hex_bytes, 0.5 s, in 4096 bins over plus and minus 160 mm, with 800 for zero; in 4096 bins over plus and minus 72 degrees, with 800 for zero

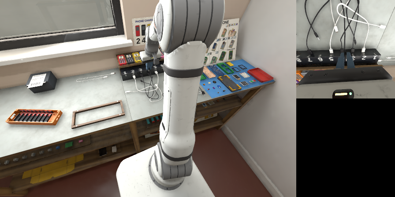R 4 455 631, -9 96 25, -93 0 -36, 8. Base. Camera 572, 0 77 64, 100 0 0

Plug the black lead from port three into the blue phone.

5A77448F7815805854FFF800800800
